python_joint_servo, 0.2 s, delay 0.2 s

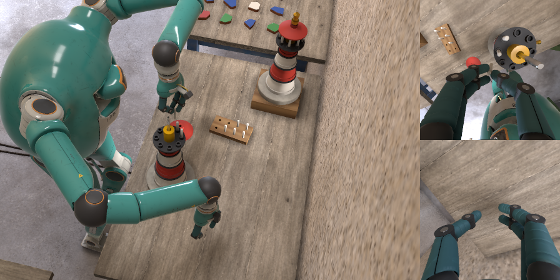R joints 87 67 -80 86 94 -78 -31, 530 -307 133, 0 0 -100, 37 93 0, 30, tips 0 -24 145, 12 23 146, -12 23 147. L joints 122 36 -74 104 -70 91 -26, 358 -34 331, 6 3 -100, -50 -86 -6, 0, tips 0 9 145, 12 -9 147, -12 -6 146. Torso joints 467. Base. Camera 633 -941 1504, -10 57 -82, 97 23 4
right.servo_j([1.523, 1.176, -1.398, 1.501, 1.640, -1.357, -0.544])
right.gripper.move(0.030)
right.move_thumb(0.000, -0.024, 0.145)
right.move_index(0.012, 0.023, 0.146)
right.move_middle(-0.012, 0.023, 0.147)
left.servo_j([2.129, 0.634, -1.295, 1.809, -1.221, 1.593, -0.455])
left.gripper.move(0.000)
left.move_thumb(0.000, 0.009, 0.145)
left.move_index(0.012, -0.009, 0.147)
left.move_middle(-0.012, -0.006, 0.146)
torso.move(0.467)
base.move(0.000, 0.000, 0.000)

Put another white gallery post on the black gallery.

right.servo_j([1.523, 1.178, -1.398, 1.502, 1.640, -1.356, -0.543])
right.gripper.move(0.029)
left.servo_j([2.143, 0.564, -1.297, 1.796, -1.224, 1.574, -0.400])
left.move_thumb(0.000, 0.006, 0.145)
left.move_index(0.012, -0.005, 0.146)
left.move_middle(-0.012, -0.007, 0.146)
